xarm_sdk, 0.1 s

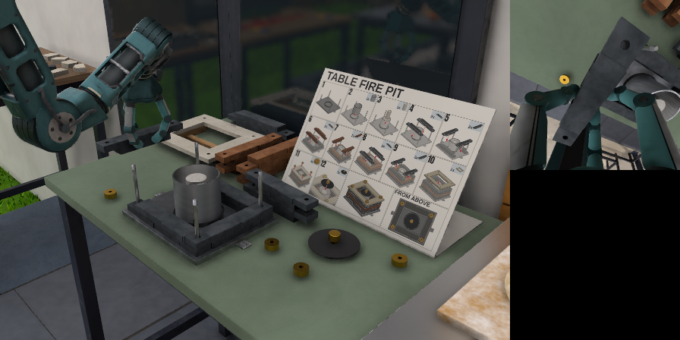R 426 86 155, 0 1 -100, -10 -100 -1, 39, tips 0 -35 153, 21 12 150, -21 12 150. Base. Camera -228 -825 603, 67 60 -44, 66 -75 -2
arm.set_servo_cartesian([425.5, 85.9, 155.4, -179.7, 0.1, -5.7])
arm.set_gripper_position(225)
arm.move_thumb(0.0, -35.3, 152.7)
arm.move_index(20.8, 12.0, 150.4)
arm.move_middle(-21.1, 12.2, 150.4)
base.move(0.0, 0.0, 0.0)

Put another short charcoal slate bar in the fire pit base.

arm.set_servo_cartesian([437.2, 38.2, 158.3, -179.9, 0.2, -5.6])
arm.set_gripper_position(139)
arm.move_thumb(0.0, -20.2, 148.1)
arm.move_index(13.7, 5.9, 147.3)
arm.move_middle(-13.8, 6.0, 147.1)
